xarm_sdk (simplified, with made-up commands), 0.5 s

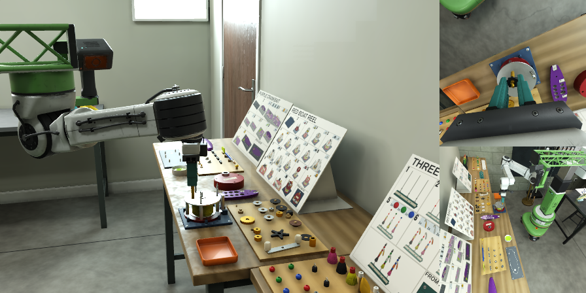R 708 65 125, 0 0 -100, 34 94 0, 22. Base. Camera 372 -1070 564, 34 90 -27, 94 -35 -1
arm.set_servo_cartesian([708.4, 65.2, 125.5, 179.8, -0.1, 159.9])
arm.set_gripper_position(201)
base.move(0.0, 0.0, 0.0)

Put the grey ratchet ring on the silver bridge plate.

arm.set_servo_cartesian([707.6, 65.7, 82.8, 179.8, -0.1, 159.9])
arm.set_gripper_position(3)
